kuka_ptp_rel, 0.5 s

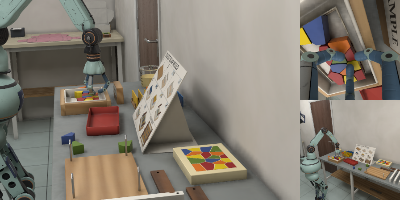R joints 24 34 111 4 31 30, 414 -192 52, -1 0 -100, 54 -84 0, 24, tips 0 -21 132, 18 9 133, -17 9 133. Torso joints 308. Base. Camera 185 -2310 586, 21 94 -26, 97 -23 -3

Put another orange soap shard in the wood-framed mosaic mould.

PTP_REL {A1 0.10, A2 -3.44, A3 -0.34, A4 -0.36, A5 3.80, A6 0.32}
GRIP(24.0)
SET_middle({middle_x -1.2, middle_y 1.3, middle_z 0.1})
